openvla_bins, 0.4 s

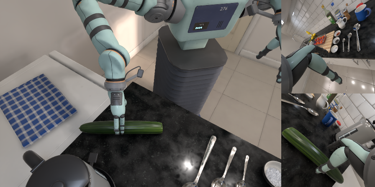R -64 89 580, 0 63 78, 0 78 -63, 72, tips 13 -3 105, 17 82 107, 3 83 105. L 368 -75 493, 0 63 78, -18 -77 61, 81, tips 13 10 103, 18 -89 104, 3 -90 105. Camera 576, 1 -63 -78

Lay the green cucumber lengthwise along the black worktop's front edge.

127 148 150 128 128 128 203 128 130 128 128 124 128 128 125 128 128 128 128 128 128 128 255 128 128 128 128 128 128 128 128 128
